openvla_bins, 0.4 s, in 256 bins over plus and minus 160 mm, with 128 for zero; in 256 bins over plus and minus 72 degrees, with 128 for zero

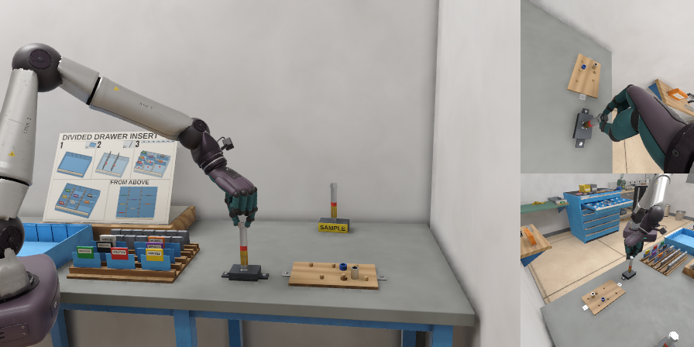R -42 113 1051, 4 98 21, 87 7 -49, 5, tips 13 32 124, 16 59 125, 6 45 62, -10 43 56, -22 42 51. Base. Camera 473, -4 -98 -21

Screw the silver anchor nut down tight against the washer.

128 128 126 128 135 130 0 130 128 128 128 129 129 128 128 128 128 128 128 128 128 128 128 128 128
